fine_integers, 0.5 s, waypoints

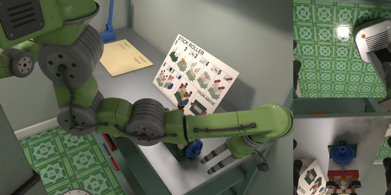R 334 -535 170, 15 31 -94, -91 42 0, 126, tips 18 -74 147, 18 74 146, -18 74 147, -18 -74 146. L 418 257 207, 0 0 -100, -38 -92 0, 126, tips 18 74 147, 18 -74 147, -18 -74 147, -18 74 147. Base. Camera -215 -596 809, 64 43 -63, 57 -82 2
33376,-53525,16979,-15183,23907,2722,12610,1835,-7404,14672,1842,7396,14646,-1842,7440,14682,-1842,-7380,14637,41833,25665,20687,-30807,6124,27,12610,1841,7399,14658,1842,-7407,14654,-1842,-7408,14654,-1842,7406,14655,0,0,0

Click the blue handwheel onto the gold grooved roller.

done
